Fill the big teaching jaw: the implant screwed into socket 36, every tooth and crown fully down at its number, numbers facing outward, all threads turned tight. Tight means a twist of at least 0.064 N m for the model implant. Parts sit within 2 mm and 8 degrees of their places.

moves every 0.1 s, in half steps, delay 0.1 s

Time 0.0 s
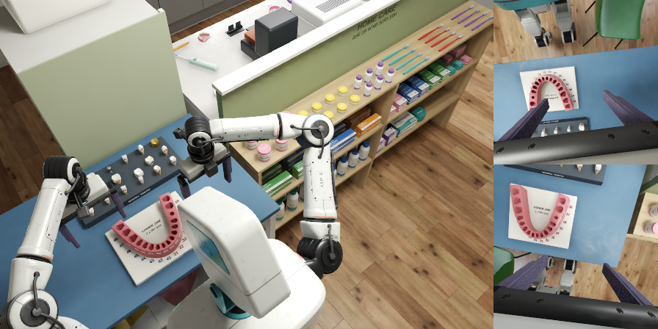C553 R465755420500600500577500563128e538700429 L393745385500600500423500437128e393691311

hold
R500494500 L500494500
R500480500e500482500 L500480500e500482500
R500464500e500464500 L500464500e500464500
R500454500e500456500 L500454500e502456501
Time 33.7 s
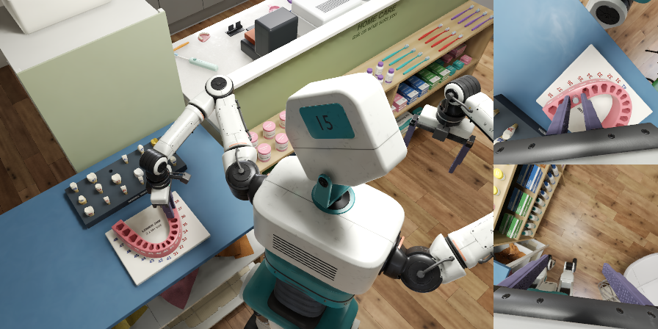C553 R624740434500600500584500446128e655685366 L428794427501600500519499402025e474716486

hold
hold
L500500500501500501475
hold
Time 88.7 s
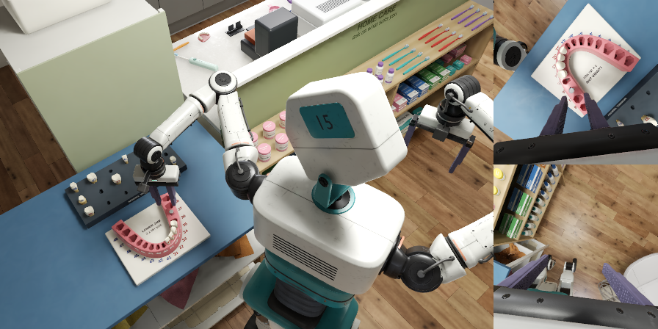C553 R624740434500600500584500446128e655685366 L425784433501600500400501508038e476712486

L458500607501536501500
L460500609503536500500
L461502607503534500500
L462506600501532501500
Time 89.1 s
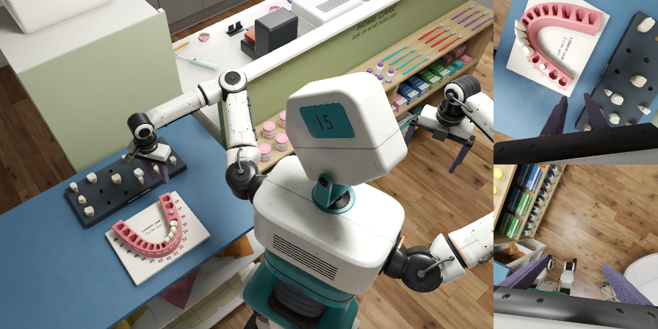C553 R624740434500600500584500446128e655685366 L416784457501600500406501534038e484711487

L467514586501528501500
L474520565501522501500
L484520542501514501500
L490512523
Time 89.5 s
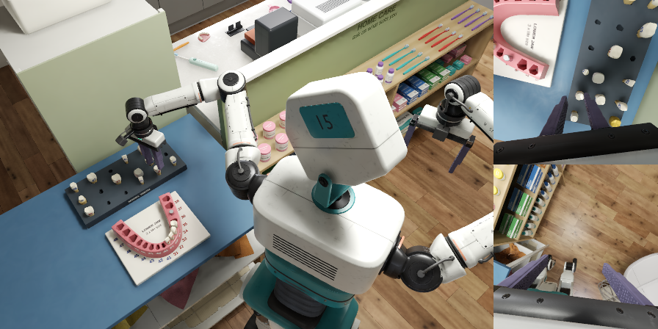C553 R624740434500600500584500446128e655685366 L410787474501600499415501552038e483713487

L495506509503502500500
L497502503
hold
hold
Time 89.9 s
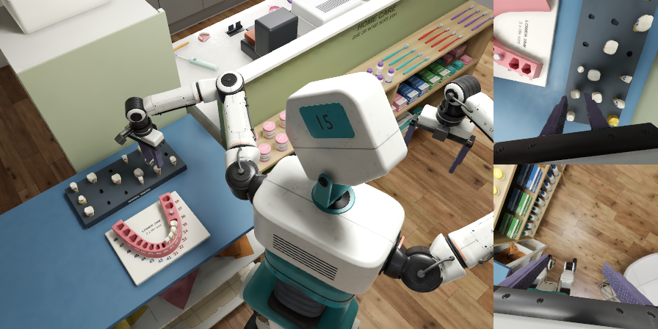C553 R624740434500600500584500446128e655685366 L409789476501600500415501553038e482713487

L500512497500504503500
L500526497500506503500
L501536499500504503500
L499538499
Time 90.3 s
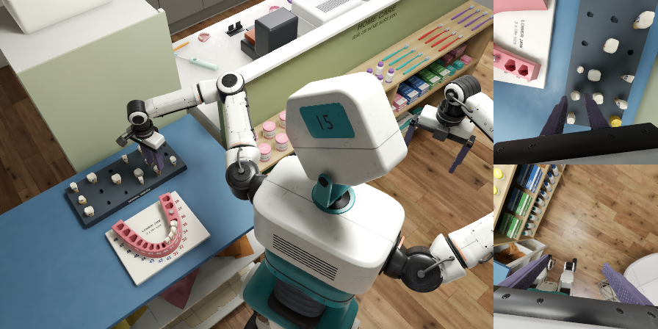C553 R624740434500600500584500446128e655685366 L409794475499600500417499556038e483715488

L500530500
L500520500
L500512500
L500508500500500500461
